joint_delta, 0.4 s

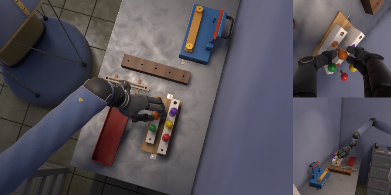R joints 105 26 -113 118 -55 -32 124, 786 31 889, 58 22 -78, 43 73 53, 24, tips 0 -25 176, 15 21 178, -15 23 178. Torso joints 610. Base. Camera 871 -127 2225, -11 14 -98, 81 59 -1

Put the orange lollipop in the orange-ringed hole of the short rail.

R508504505513487503515508t500498500i500506500m500504500 B500500500
